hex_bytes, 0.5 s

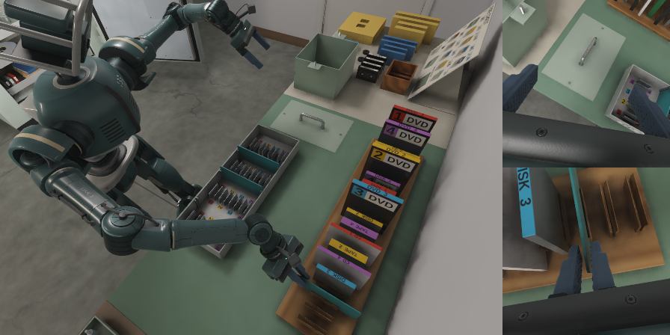R 81 819 242, 54 77 -35, -55 0 -83, 13. L 0 599 960, 68 71 -17, -24 0 -97, 110. Base. Camera 892, -6 79 61, 100 7 0

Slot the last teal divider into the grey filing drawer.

802800893800800800E2B800800800800800800000800800800
